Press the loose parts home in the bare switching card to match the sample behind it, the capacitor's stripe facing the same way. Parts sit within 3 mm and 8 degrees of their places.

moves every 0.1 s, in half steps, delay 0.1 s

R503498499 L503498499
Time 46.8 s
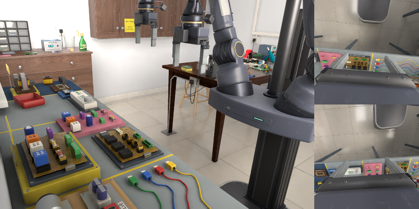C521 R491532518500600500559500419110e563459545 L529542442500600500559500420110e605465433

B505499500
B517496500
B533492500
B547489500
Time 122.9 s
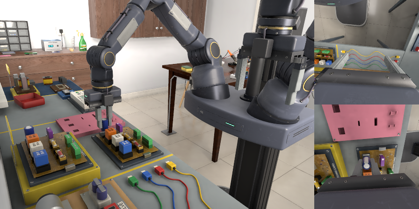C521 R460592436500600500581500558024e496484485 L562542376500600500559500420110e630459408

R500502500
R501504503
R501508503
R502514501
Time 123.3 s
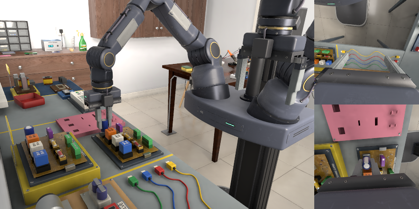C521 R460593436500600500581500558024e496484485 L562542376500600500559500420110e630459408

R502522501
R502532501
R502542501500500500500
R502538501
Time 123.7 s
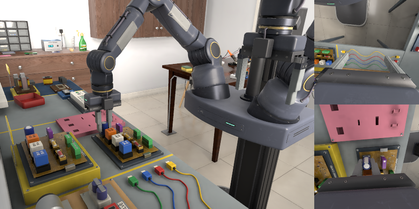C521 R460595436500600500581500558024e495486484 L562542376500600500559500420110e629459408

R502534501
R503516502
R503498502
R503494502
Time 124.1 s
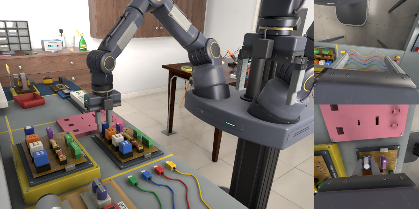C521 R460596436500600500581500558024e495486484 L562542376500600500559500420110e629459408

hold
hold
hold
R502494501500500500510
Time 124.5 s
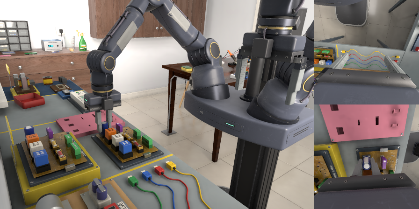C521 R460596436500600500581500558024e496485484 L562542376500600500559500420110e630459408

hold
hold
hold
hold
hold
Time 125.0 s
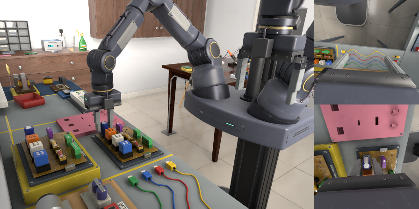C521 R460595436500600500581500558034e496485484 L562542376500600500559500420110e630459408

R502498501
R502482501
R502458501
R506430502
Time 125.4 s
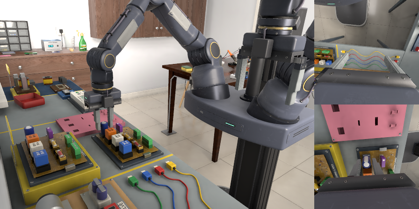C521 R460593436500600500581500558034e496484485 L562542376500600500559500420110e630459408

R513410502500500500540
R528404502500500500540
R539408503500500500540
R542430502500500500540
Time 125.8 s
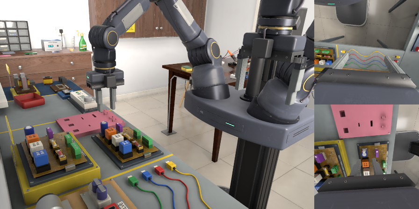C521 R464575436500600500581501558034e502476490 L562542376500600500559500420110e630459408

R535452502500500500540
R519478501500500500540
R509492501501500498540
R502500501501500498536
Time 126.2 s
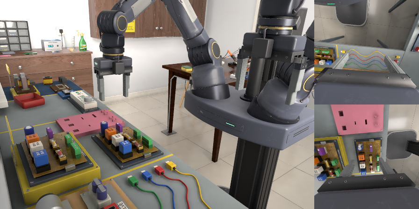C521 R469567436499600500581501558076e508471494 L562542376500600500559500420110e629459408

hold
hold
hold
hold
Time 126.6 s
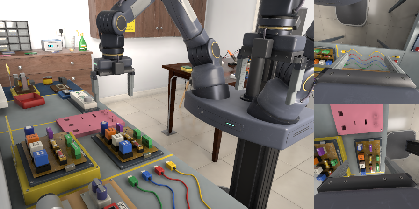C521 R469567436500600500581500558110e507471494 L562542376500600500559500420110e630459408

R502498501
hold
hold
hold
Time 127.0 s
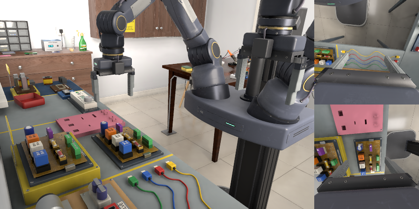C521 R469567436500600500581500558110e507471494 L562542376500600500559500420110e630459408

hold
hold
hold
hold
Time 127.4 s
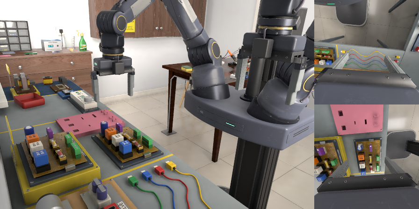C521 R469567436500600500581500558110e507471494 L562542376500600500559500420110e630459408

done
